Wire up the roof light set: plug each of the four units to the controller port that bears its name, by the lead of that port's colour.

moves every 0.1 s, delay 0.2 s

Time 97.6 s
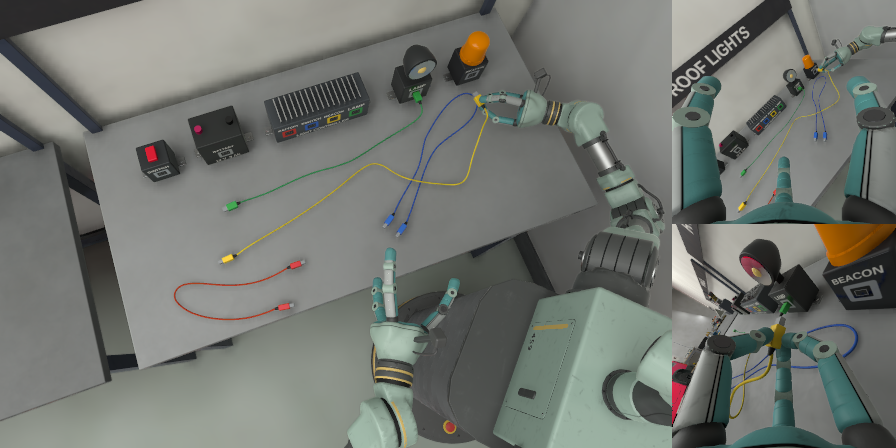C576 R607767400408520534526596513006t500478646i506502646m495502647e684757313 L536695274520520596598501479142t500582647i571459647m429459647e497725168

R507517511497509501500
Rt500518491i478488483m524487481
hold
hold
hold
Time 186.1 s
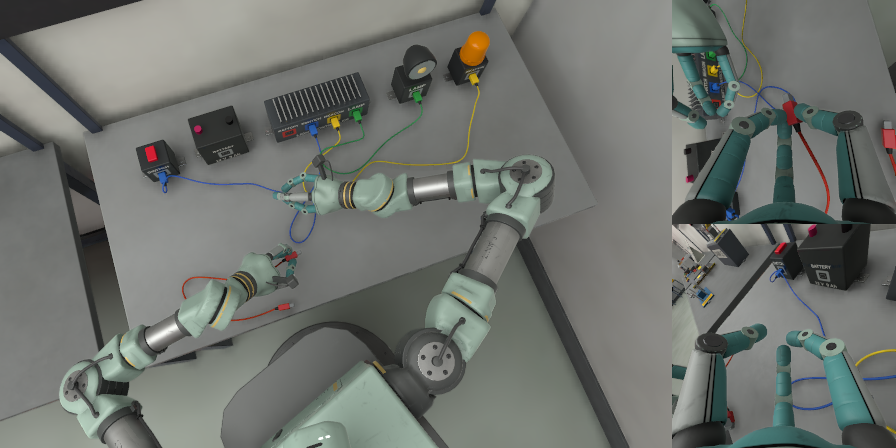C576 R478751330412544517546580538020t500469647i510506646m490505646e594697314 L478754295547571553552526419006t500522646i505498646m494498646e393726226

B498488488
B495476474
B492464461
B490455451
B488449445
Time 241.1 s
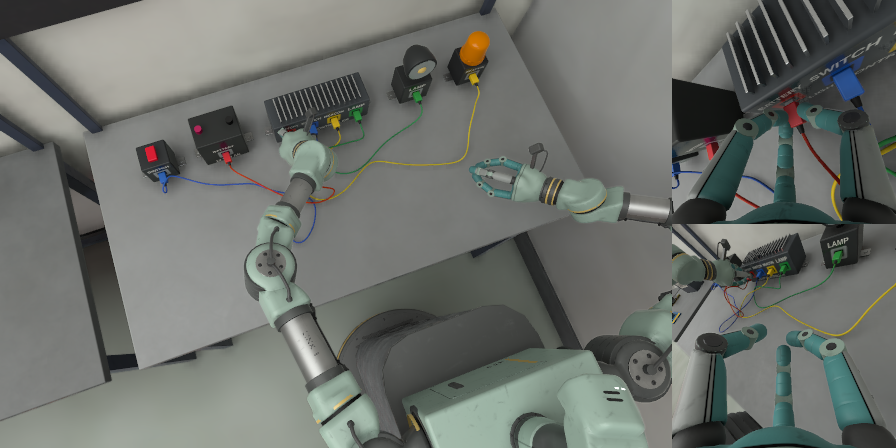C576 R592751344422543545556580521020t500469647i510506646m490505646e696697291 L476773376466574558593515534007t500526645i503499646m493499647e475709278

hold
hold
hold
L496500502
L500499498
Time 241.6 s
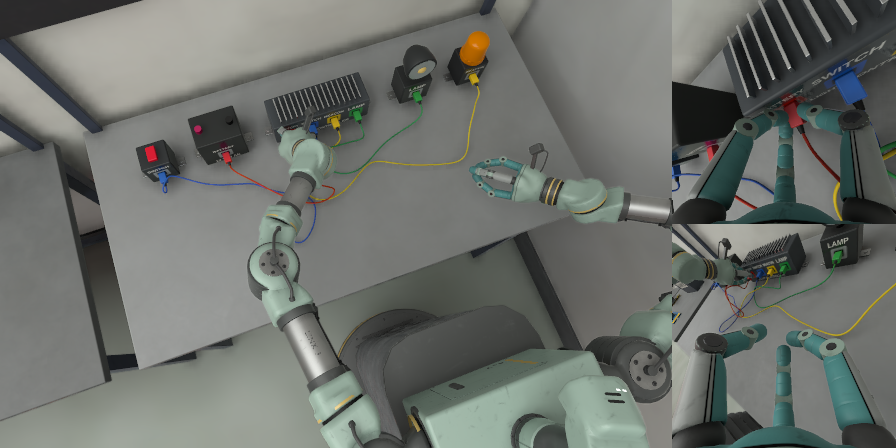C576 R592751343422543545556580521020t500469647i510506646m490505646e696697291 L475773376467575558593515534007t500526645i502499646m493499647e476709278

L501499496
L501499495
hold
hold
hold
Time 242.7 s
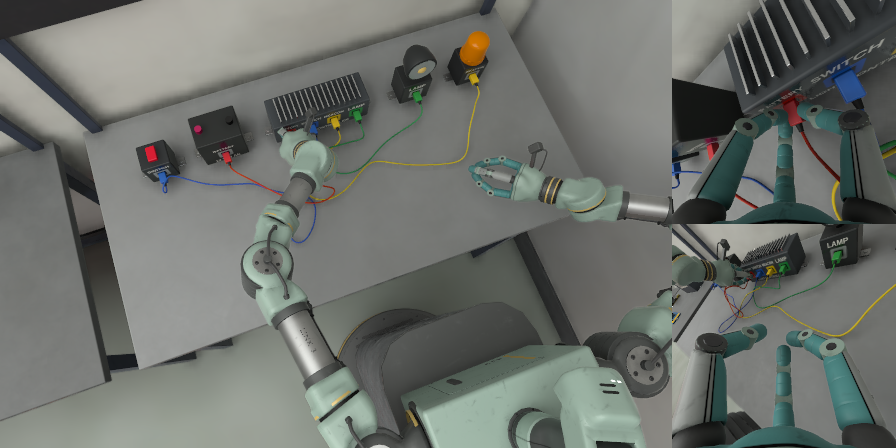C576 R592751344422543545556580521020t500469647i510506646m490505646e697697290 L475773375465574558592516535009t500528645i504500647m494499647e474708277

Lt500503501
Lt500497502m501500500
Lt500494502
hold
hold
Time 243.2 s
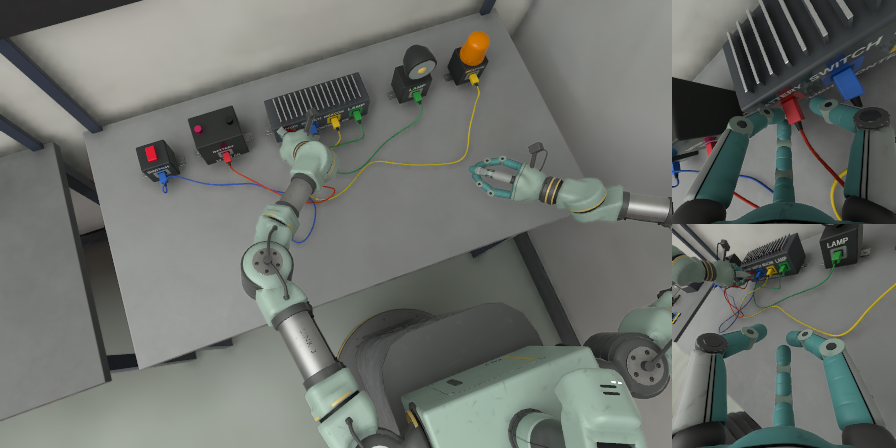C576 R592751344422543545556580521020t500469647i510506646m490505646e696697290 L476773375465574558592516535021t500538646i507496647m492496647e474708277

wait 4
L499498498
hold
hold
L500498498
hold
hold
L504489491
L508479483
L512465475
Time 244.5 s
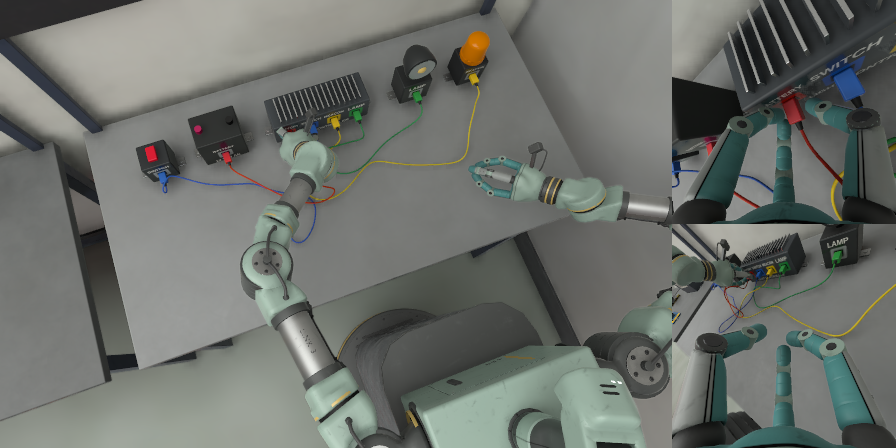C576 R592751344422543545556580521020t500469647i510506646m490505646e696697290 L476773375465574558592516535019t500536646i507496647m492496647e473707277

L513456470
L514451466
L514450463
L514451462
L513452463
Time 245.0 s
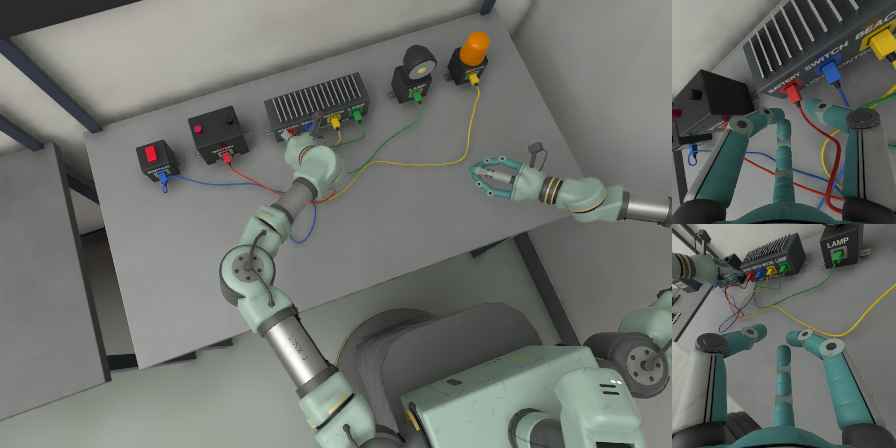C576 R592751344422543545556580521020t500469647i510506646m490505646e697697290 L481757364466573558592515535019t500536646i507496647m492496647e464693271

L510458469
L507465477
L504478487
hold
hold
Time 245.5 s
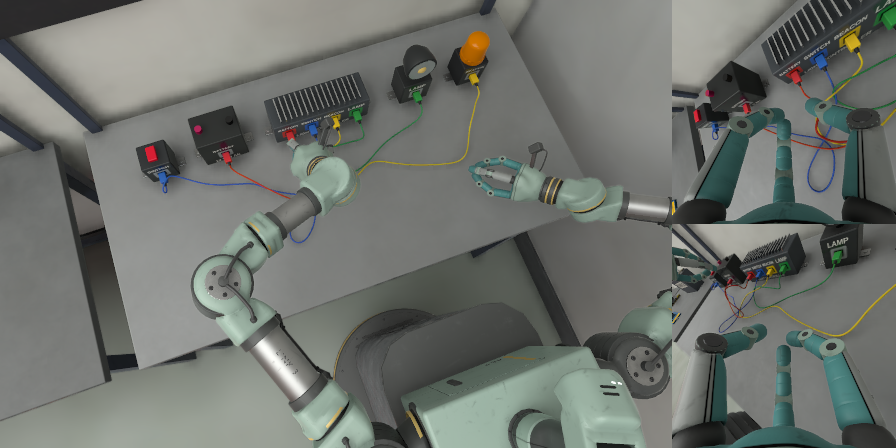C576 R592751344422543545556580521020t500469647i510506646m490505646e696697290 L486740351466573558592515535019t500536646i507496647m492496647e459680266

hold
hold
hold
hold
hold
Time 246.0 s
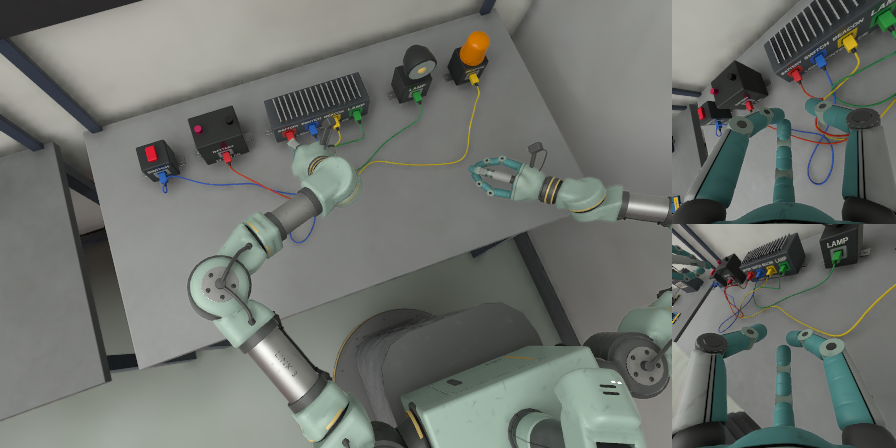C576 R592751344422544545556580521020t500469647i510506646m490505646e696697290 L486738351465574558592516535019t500536646i507496647m492496647e459680266

hold
hold
hold
hold
hold
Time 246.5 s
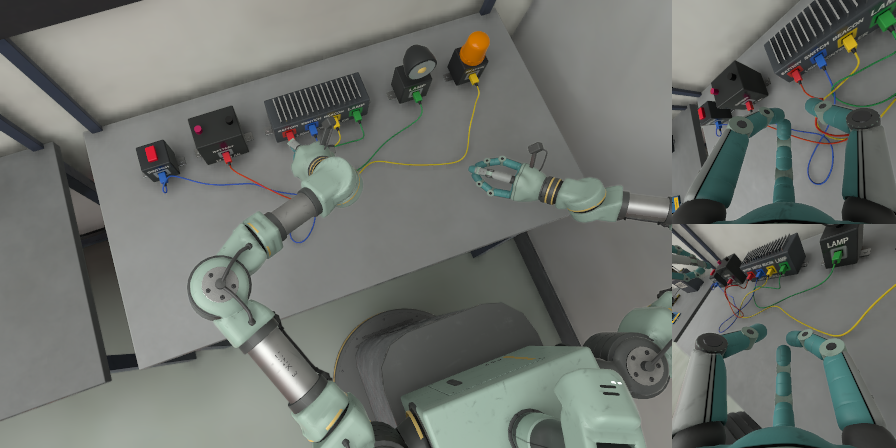C576 R592751344422543545556580521020t500469647i510506646m490505646e696697290 L486738351465574558592516535019t500536646i507496647m492496647e459680266

done
